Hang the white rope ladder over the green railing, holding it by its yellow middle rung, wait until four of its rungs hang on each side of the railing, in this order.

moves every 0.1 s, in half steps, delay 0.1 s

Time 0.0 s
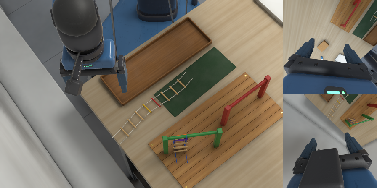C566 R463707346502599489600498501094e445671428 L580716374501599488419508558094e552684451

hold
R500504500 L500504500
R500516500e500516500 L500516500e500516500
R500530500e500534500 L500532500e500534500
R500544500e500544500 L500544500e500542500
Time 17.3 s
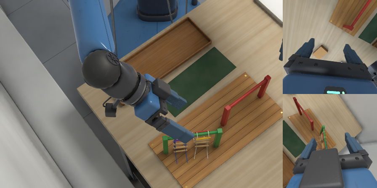C566 R508727334570568478511460409094e447693424 L580741374501599488419508558094e552709451

hold
hold
hold
hold
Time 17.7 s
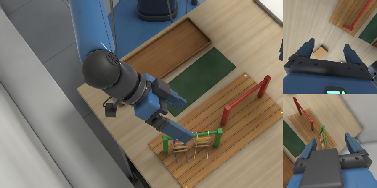C566 R508727334570568478511460409094e447693424 L580741374501599488419508558094e552709451

hold
hold
hold
hold
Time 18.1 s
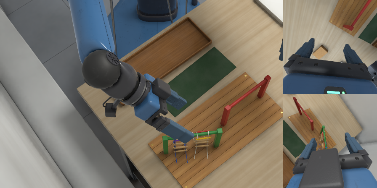C566 R508727334570568478511460409094e447693424 L580741374501599488419508558094e552709451

hold
hold
hold
hold
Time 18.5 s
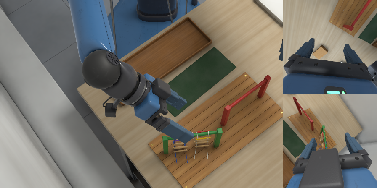C566 R508727334570568478511460409094e447693424 L580741374501599488419508558094e552709451

hold
hold
hold
hold
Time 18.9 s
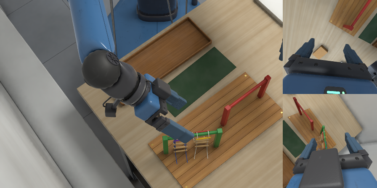C566 R508727334570568478511460409094e447693424 L580741374501599488419508558094e552709451

done
